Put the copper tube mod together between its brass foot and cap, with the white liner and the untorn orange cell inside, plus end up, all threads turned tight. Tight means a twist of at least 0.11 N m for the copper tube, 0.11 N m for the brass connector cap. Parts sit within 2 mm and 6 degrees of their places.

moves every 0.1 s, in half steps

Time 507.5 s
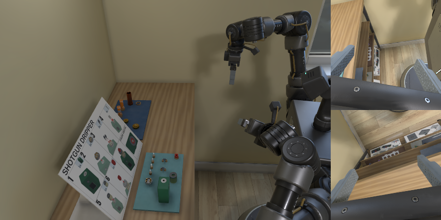C536 R568653515500600500476500403110e631597527 L570653423504555584591534474110e546655320

hold
R500498500 L500496500
R500490500e500490500 L500490500e500490500
R500480500e500480500 L500480500e500480500
R500468500e500468503 L502470501e500470500
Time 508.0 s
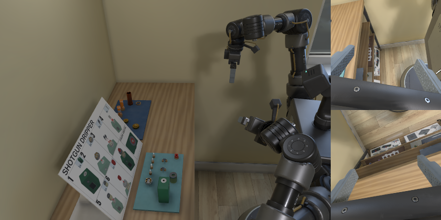C536 R568650515500600500476500403110e631595527 L570650423504555584591534474110e546653320

R502460501e499460502 L502460501e500460500
R502452501e501454496 L500452500e500452500
R500444500e500452484 L500444500e500450503
R500444500e500452484 L501446498e500450503
R500452500e499454494 L501452498e500452500
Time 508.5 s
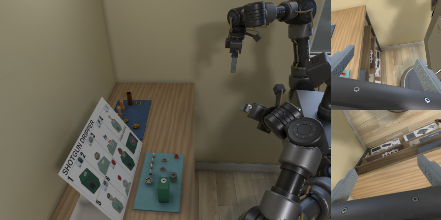C536 R568637515500600500476500403110e631583524 L570637423504555584591534474110e546641320

R500458500e500456500 L500458500e500456500
R500456500e500456500 L499456502e500456500
R500458500e500456503 L499458502e500458500
R500456500e500456503 L500456500e500456500
R500456500e500456500 L500454500e500456500
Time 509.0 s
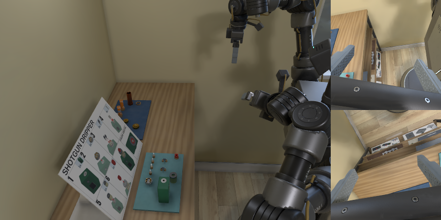C536 R568626515500600500476500403110e631572525 L570626423504555584591534474110e546630320

R500456500e500456500 L500456500e500456500
R500454500e500456500 L500456500e500456500
R500456500e500456503 L502458501e500456500
R500456500e500456503 L502456501e500456500
R500456500e499456502 L500456500e500456500
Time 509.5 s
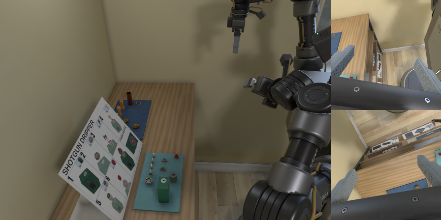C536 R568615515500600500476500403110e631561525 L570615424504555584591534474110e546618320

R500456500e500456500 L500454500e500456500
R500458500e500456500 L500456500e500456500
R502456501e501456498 L500454500e500456500
R502456501e500458503 L500458500e500458500
R500456500e500456500 L500458500e500458500
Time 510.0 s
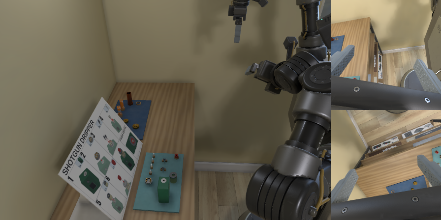C536 R568603515500600500476500403110e631549525 L570604423504555584591534474110e546607320

R500458500e499456502 L500458500e500456500
R500456500e500456500 L500454500e500456500
R500460500e499458507 L501460498e501458498
R500468500e499460517 L502468501e501464496
R500478500e499472517 L502478501e500474497
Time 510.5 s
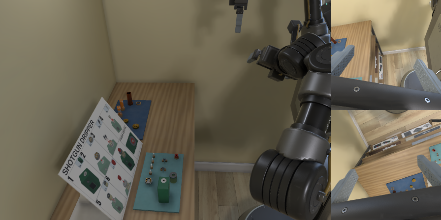C536 R568594515500600500476500403110e631539526 L570594423504555584591534474110e546597320

hold
hold
hold
hold
hold
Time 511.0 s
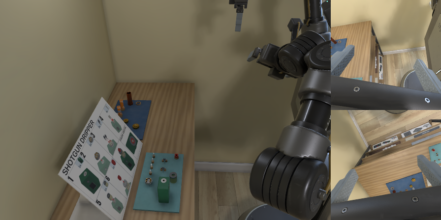C536 R568593515500600500476500403110e631537527 L570593423504555584591534474110e546595320

R502498501
B501500498
B506500488
B515500472
R497502503 L495500503 B523499455
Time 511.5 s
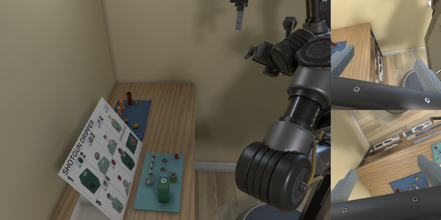C536 R570592519500600500471500404110e631537528 L567593428508555583589534470110e540595324

B530498442
R495504509 B535498434
B538498432
B537498432
B533498437
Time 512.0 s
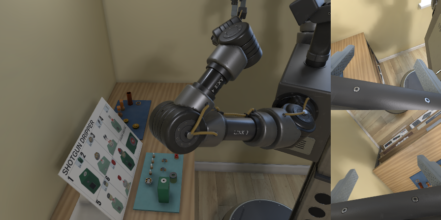C536 R574593544500600500449500414110e637537537 L549593455528555579579533449110e501595359

B527499448
B520499463
B511500480
R502496494 B505500497
B504500514
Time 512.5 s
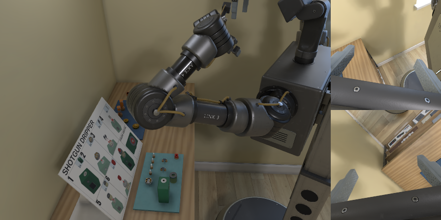C536 R577593553500600500441500419110e640537540 L545593467534555576574533442110e484595380

B508500529
R494500498 L497500497 B512500543
B516501555
B519501565
R497500497 L497500497 B521501570
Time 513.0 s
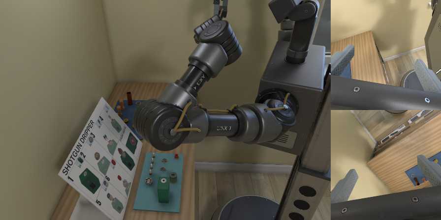C536 R552593546500600500457500410110e619537545 L536593456520555581584533457110e491595361

B523501576
B524501578
B523501577
B522501573
B520501567
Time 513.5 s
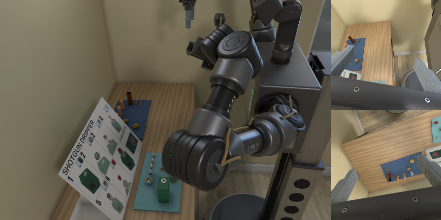C536 R517593529500600500483500401110e582537546 L526593438497555584592533481110e509595335

B517501558
B513501545
B510500531
B506500516
R502500507
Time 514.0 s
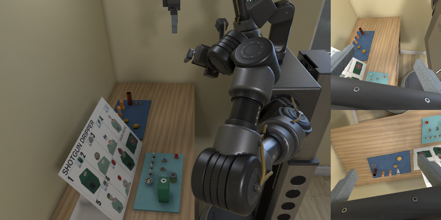C536 R503593518500600500495500400110e563537542 L524593428487555583594534493110e521595322

R503500505 L502500504
hold
hold
hold
hold
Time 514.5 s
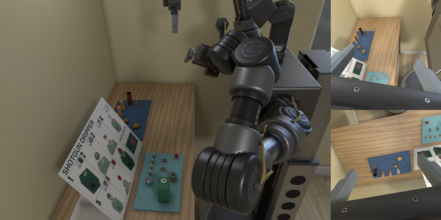C536 R504593518500600500495500400110e563537542 L524593429487555583594534493110e521595323

hold
hold
hold
hold
R491512505500492500500e499502507 L480500518504496493500
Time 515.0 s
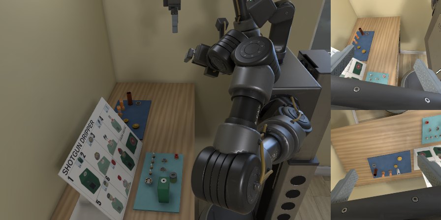C536 R504593518500600500496500400110e563537542 L524593429487555583594533493110e521595323

R481526510500484500494e496504515 L460500540507490482494
R468546520500472500500e483512527 L438504563510486475500
R459558528500464500492 L424510574511482470489
R455564530500460500500 L418520578510478469500
R456564529500460500496 L418528575510476469496
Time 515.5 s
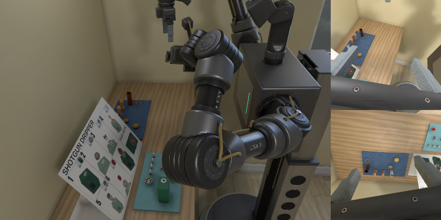C536 R495606524500600500524500403095e557540549 L507596446487551585599510509095e509596335

R457564527500460500500e451532540 L422536570508474471500
R458562525499460502496e445538542 L424544567506474474496
R457564527499460502500e448538535 L426552568505474475500
R455566530500460500496e452538528 L426560568503474477496
R456564529500460500500 L430566564501472480500
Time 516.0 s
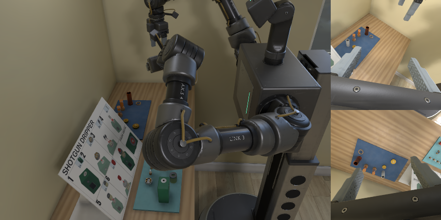C536 R484623531501600500556500417087e544549557 L488608463481551584594487530087e496602351

R456564526500460500496 L432572561498472480496
R457562524500460503500e454540522 L437576557498472483500
R457562527500460503496e450548526 L442580556497472485496
R456564529500460500500 L446588554496472486500
R456566529500460500496 L448592551495472488495
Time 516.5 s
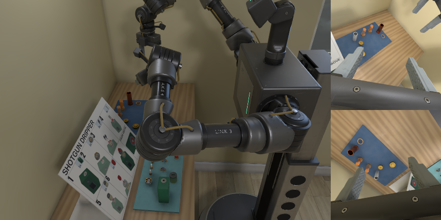C536 R472639538501600500582499442075e532560562 L473629478470557576582475552074e488610367

R457564527500460500500e459544513 L453594544495472491500
R458562525500460503496e456552519 L457596540494472492496
R457562527500460503500e457554514 L461600541494472495500
R456564529500460500495e458554510 L464602538491472498496
R456566529500460500500e458554504 L468606536490472500500
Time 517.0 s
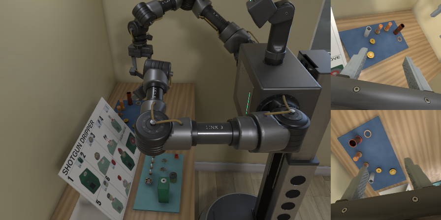C536 R461656545501600500597499475066e521572565 L462654488456564563565475571066e484621384

R456564526500460500496e461554504 L472606531490472502496
R457564527502460501500e463552498 L477608528489472507500
R456564526502458501496e463552495 L481608526491472511496
R456564529500458503500e463558495 L486608527490472515500
R456564526499460502496e465558492 L491606526491474521496
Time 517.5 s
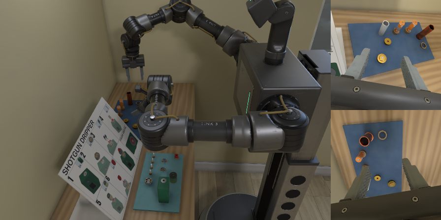C536 R450672552500600500599500511054e511586564 L457682496438564545548486587054e484633402

R457564527500460500500e465560486 L497600529491476526500
R457562527502460501496e463562482 L503588528493480531500
R458560525502462501500e465562479 L510568526496484530500
R461554522500466503500e469558477 L513548521497488529500
R472538516499474502500e477548481 L510526513500494518500
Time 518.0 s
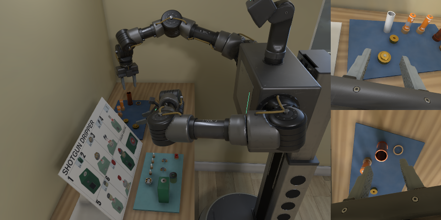C536 R439688558500600500590500543050e501602559 L458700502419549532536500593054e490646420

R485524509500484500500 L505510507501498508497
R493508502 L500500500500500503497
L501500498500500500497
hold
hold
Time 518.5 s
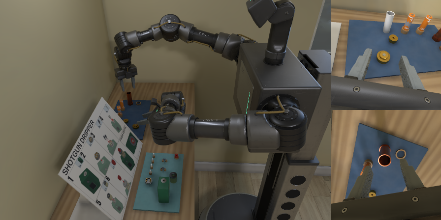C536 R438690559500600500588500547050e499606557 L458701502418547532536500593051e491647422

hold
hold
hold
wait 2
R499516502500500500492 L489520504500500500496
R496530502500500503488 L475538508500500500494
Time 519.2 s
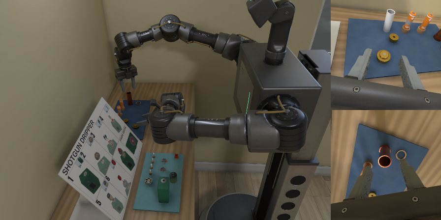C536 R438691559500600500588500547050e499606557 L457703503418547532536500593051e491646422

R496538502 L467544512
R497534500500500500491e496532505 L469538513
R500530500 L471528513
R501526498 L474520510
R501516498 L485512506
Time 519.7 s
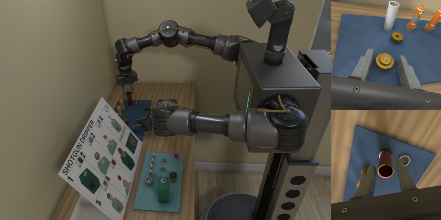C536 R437700559500600500588500547036e498613557 L449711506418547532536500593045e492643427

hold
hold
R500498500500500500487 L501498498500500500484
hold
hold
